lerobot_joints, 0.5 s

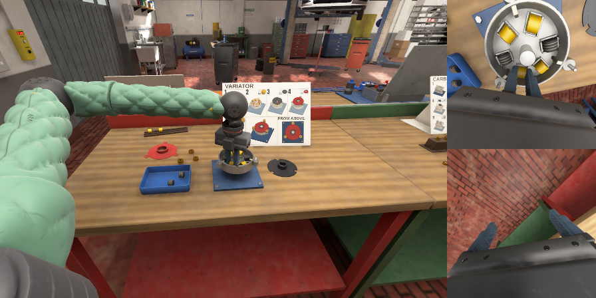R joints 114 78 -100 107 -81 102 -151, 660 -560 223, 0 0 -100, 0 100 0, 110. L joints 105 64 -105 122 -86 85 63, 645 312 85, 0 0 -100, 10 -99 0, 17. Torso joints 624. Head 31 32. Camera 137 44 505, 72 43 -54, 51 -86 0
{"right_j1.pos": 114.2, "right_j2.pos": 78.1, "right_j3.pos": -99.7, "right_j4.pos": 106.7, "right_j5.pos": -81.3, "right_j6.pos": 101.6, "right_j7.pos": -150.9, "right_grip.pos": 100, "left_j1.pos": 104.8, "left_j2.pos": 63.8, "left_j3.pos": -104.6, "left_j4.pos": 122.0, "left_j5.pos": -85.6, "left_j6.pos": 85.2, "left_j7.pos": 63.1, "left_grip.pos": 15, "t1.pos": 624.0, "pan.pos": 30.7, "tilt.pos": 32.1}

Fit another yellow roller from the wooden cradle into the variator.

{"right_j1.pos": 114.2, "right_j2.pos": 78.0, "right_j3.pos": -99.7, "right_j4.pos": 106.7, "right_j5.pos": -81.3, "right_j6.pos": 101.6, "right_j7.pos": -150.9, "right_grip.pos": 100, "left_j1.pos": 104.6, "left_j2.pos": 63.7, "left_j3.pos": -104.7, "left_j4.pos": 122.0, "left_j5.pos": -85.9, "left_j6.pos": 85.0, "left_j7.pos": 63.2, "left_grip.pos": 24, "t1.pos": 623.9, "pan.pos": 30.6, "tilt.pos": 32.1}
